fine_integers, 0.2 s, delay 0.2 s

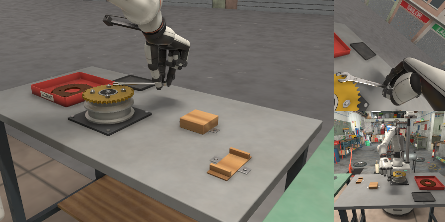R 705 -75 99, 7 5 -100, 95 30 8, 9, tips 24 50 176, 33 78 178, 8 82 177, -14 61 79, -31 60 72. Base. Camera 18 -751 409, 66 64 -39, 69 -73 -1
70460,-7468,9894,18329,25142,1296,890,2423,5012,17626,3334,7839,17804,835,8226,17688,-1447,6114,7910,-3129,5955,7165,0,0,0

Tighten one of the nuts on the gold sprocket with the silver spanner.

71419,-6843,10506,16600,26250,1376,0,2627,6796,17026,3064,6503,17276,872,7615,17382,-1470,6154,7861,-3039,5904,7252,0,2,0
